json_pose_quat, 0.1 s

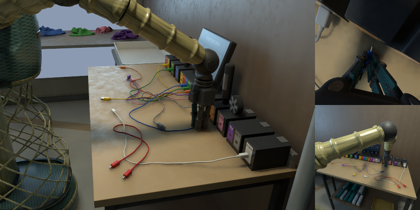R 850 -523 22, -1 0 -100, 32 -95 0, 12. Base. Camera 564 -1401 523, 13 89 -43, 99 -13 2
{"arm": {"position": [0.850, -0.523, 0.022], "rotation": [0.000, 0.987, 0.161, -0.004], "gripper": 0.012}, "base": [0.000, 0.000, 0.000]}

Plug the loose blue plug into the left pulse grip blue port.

{"arm": {"position": [0.849, -0.528, 0.028], "rotation": [0.001, 0.987, 0.161, -0.003], "gripper": 0.000}}
